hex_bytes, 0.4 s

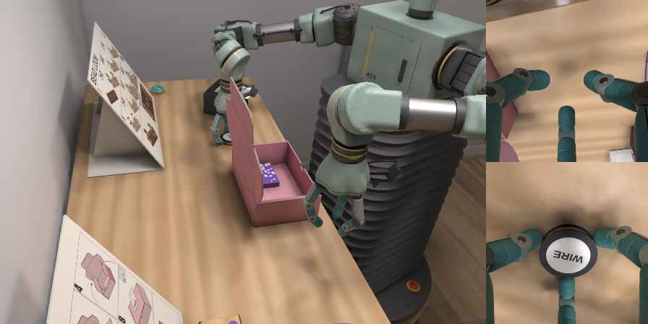R -10 660 1077, 0 100 0, 24 0 -97, 56, tips 0 -35 147, 32 18 147, -32 18 146. L 195 551 609, 0 100 -1, 53 0 -85, 38, tips 0 27 147, 24 -14 147, -23 -14 147. Base. Camera 675, 2 57 82, 100 -4 0

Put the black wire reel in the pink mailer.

800800800800800800C0F8008417E47AF7D67DE8527DF7E0800800800800800800BBA800800800800800800800800800800800800
